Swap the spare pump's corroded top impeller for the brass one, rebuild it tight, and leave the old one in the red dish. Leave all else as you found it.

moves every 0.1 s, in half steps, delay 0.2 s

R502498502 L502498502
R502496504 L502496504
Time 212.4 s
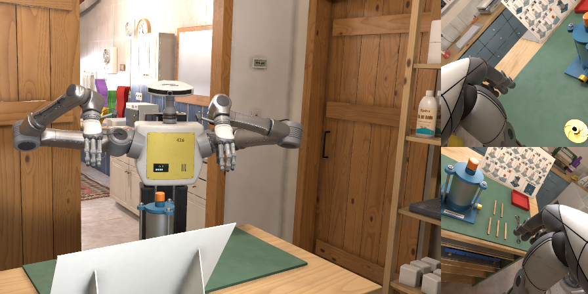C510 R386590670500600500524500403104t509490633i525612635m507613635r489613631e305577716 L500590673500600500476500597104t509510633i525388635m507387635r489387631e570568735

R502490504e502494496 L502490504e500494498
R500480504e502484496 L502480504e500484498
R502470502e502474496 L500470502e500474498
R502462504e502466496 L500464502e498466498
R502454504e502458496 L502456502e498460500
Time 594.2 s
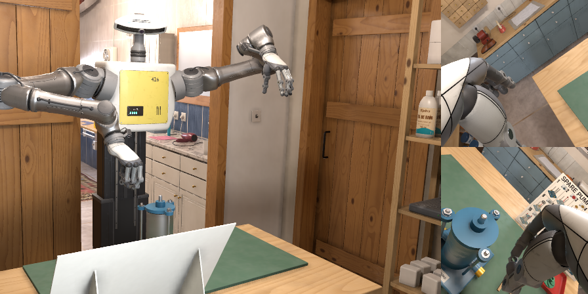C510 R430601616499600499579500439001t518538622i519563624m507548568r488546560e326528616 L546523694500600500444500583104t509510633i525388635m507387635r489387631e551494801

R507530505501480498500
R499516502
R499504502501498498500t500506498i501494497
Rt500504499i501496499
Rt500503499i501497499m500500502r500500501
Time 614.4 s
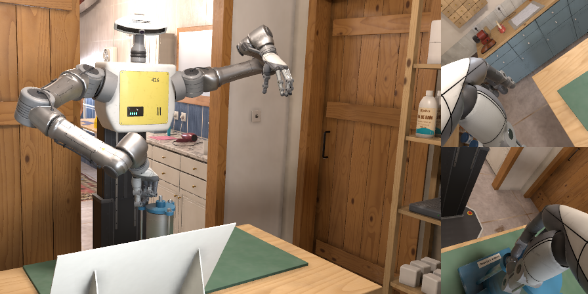C510 R437615618498600500542501591001t518539622i519563623m507548568r489546560e352538609 L546523694500600500444500583104t509510633i525388635m507387635r489387631e551495801

R497498501499528496500
hold
hold
R497498501501498498500
R497498501501486498500t501504499i501496498
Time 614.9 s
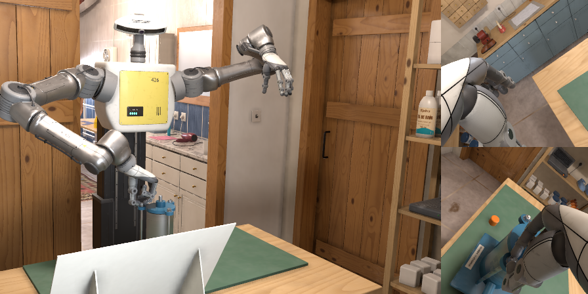C510 R437615618500600500582500557001t518539622i519563623m507548568r489546560e339535612 L546523694500600500444500583104t509510633i525388635m507387635r489387631e551495801

R497500501500466500500t500499500i500499500
R499500502498434499500i500501500
R499500502498408499500t500499500
R501498503500394500500t500499500
R501498503499392502500t500498500i500501500
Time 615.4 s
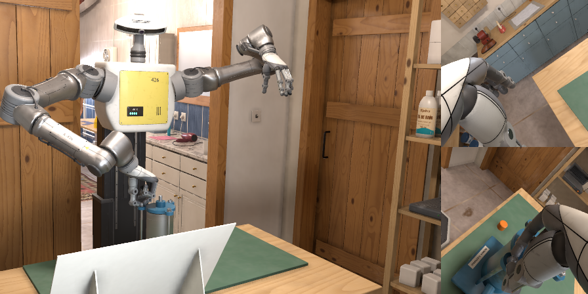C510 R437615618500600500565500576002t518538622i519565624m507548568r489546560e344538611 L546523695500600500444500583104t509510633i525388635m507387635r489387631e551495801

R501498503499392504500t500497500i500502500
R499498504499390504500i500502499
R499498504497390501500
R499498504497392501500m500500502r500499502
R497496503497392503500m500499506r500498505
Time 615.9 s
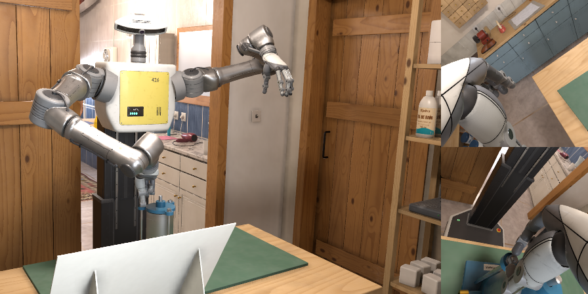C510 R437615618501600501474500597007t517535622i519567623m507548568r489546560e369539608 L546523694500600500444500583104t509510633i525388635m507387635r489387631e551495801

R497496503497390503500i499500501r500497507
R497496503497390501500m500500507r500498507
R496496501497392501500t500499500m500500506r500500505
R496496501497392501500m499500505r500500504
R497498501497390501500e527454503
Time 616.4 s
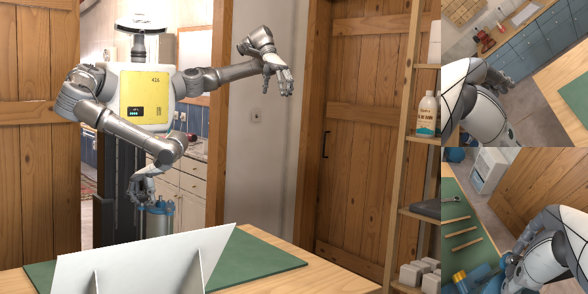C510 R437615619501600501406501533007t517534622i518568624m507547574r489543567e386532609 L547523695500600500444500583104t509510633i525388635m507387635r489387631e551495801

R497500501497390501500r500500501
R497500501497390501500m500500501
R496502501498390499500
R494500498500392500500
R494500500500392500500
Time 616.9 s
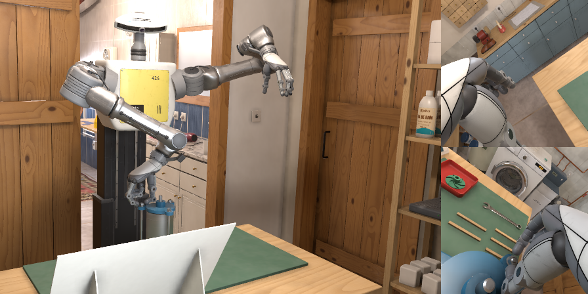C510 R437615618500600500415500448008t517534622i518568624m506547579r489543571e390521609 L547523695500600500444500583104t509510633i525388635m507387635r489387631e551493802

R494498500501392498500
R496496499501392498500e448446497
R496496499499392497500
R498496499501392498500
R497498501501392498500
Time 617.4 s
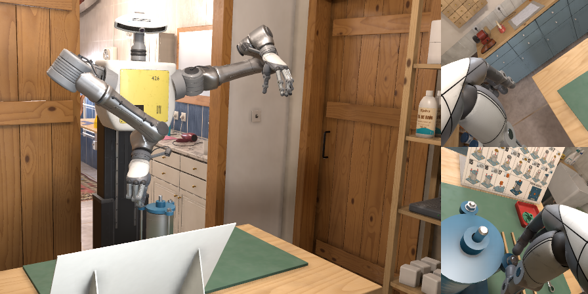C510 R436616618499600500506500400008t517534622i518568624m507547580r489543571e381508608 L546523695500600500444500583104t509510633i525388635m507387635r489387631e551494801

R496498501503392499500e424466505
R496498501503398499500e424484505
R496496499501434496500
hold
hold
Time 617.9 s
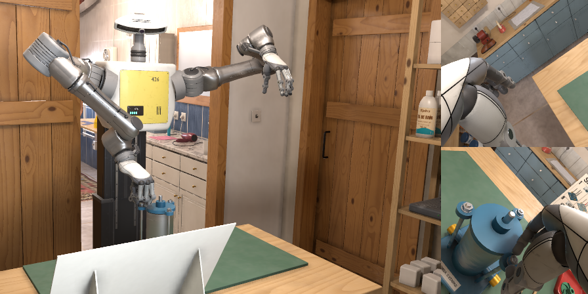C510 R436615618498600499585501448008t517534622i518568624m507547580r489543571e363499608 L546523695500600500444500583104t509510633i525388635m507387635r489387631e551494801

hold
hold
hold
Rt501503500i501496500e498506499
R499500502t501505500i501495500
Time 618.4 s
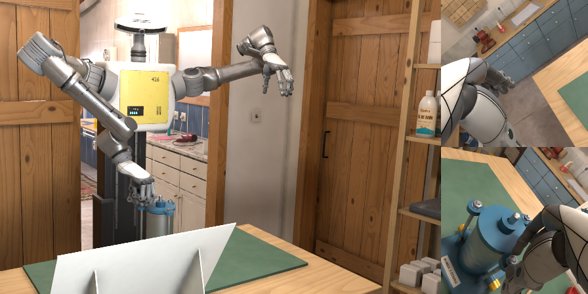C510 R436615617500600500590500457008t517534622i518568624m507547580r489543571e360499609 L547523695500600500444500583104t509510633i525388635m507387635r489387631e551494801

Ri501495500e496510499
Rt501505500i500500499
Rt500502499i500496498
Rt501505498i501493497m500500498r500500498
Rt501508496i502489495m500500496r500500497
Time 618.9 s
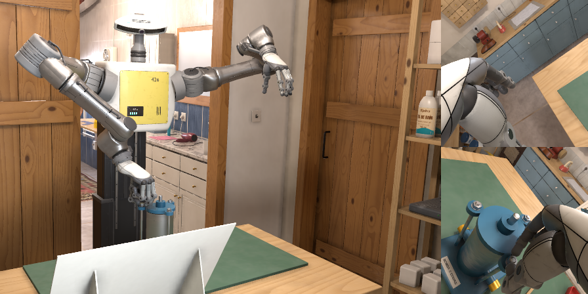C510 R437615617500600500590500457004t517537623i519566625m507547580r489543571e358500609 L546523694500600500444500583104t509510633i525388635m507387635r489387631e551495801

Rt501509497r500500497
Rt501508498i501493497m500500497r500500497
Rt501508498m500500497r500500497
R499498502500512500500t501508498m500500497r500500497
R499498502500534500500t501508497i501493497m500500497r500501497e491532495
